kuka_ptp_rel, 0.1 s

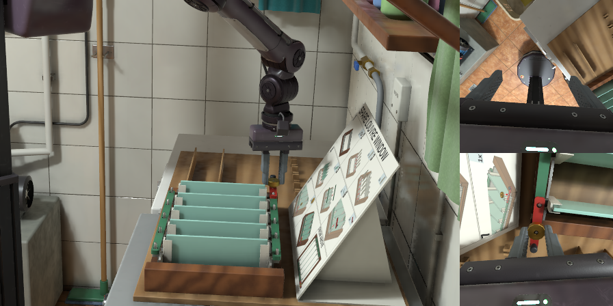R joints 56 86 -90 94 -56 -5 -141, 346 -500 98, 0 0 -100, -84 54 0, 26. L joints 135 12 -115 88 -78 44 161, 482 36 479, 0 0 -100, 0 -100 0, 110. Torso joints 916. Base. Camera -783 -1547 669, 65 69 -32, 73 -68 4

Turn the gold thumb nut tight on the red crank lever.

R: PTP_REL {A1 -0.75, A2 0.01, A3 0.81, A4 -0.06, A5 -0.10, A6 -0.03, A7 11.82}
R: GRIP(0.0)
